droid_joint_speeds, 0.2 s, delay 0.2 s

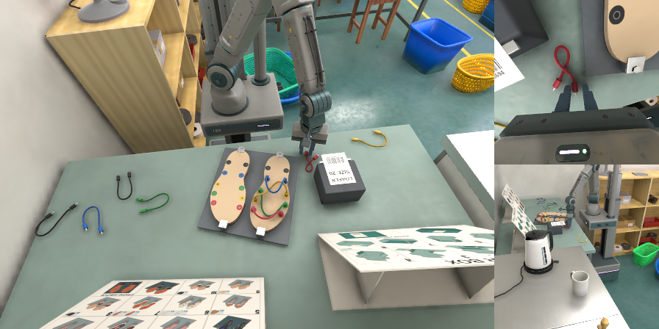R joints -68 25 -32 124 23 36 38, 366 265 819, 0 0 -100, -31 -95 0, 22. Torso joints 423. Camera 884 64 1516, -57 -2 -82, 8 99 -8

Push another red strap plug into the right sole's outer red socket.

[0.05, 0.03, 0.03, 0.00, 0.03, -0.04, -0.05, 0.80, 0.000]
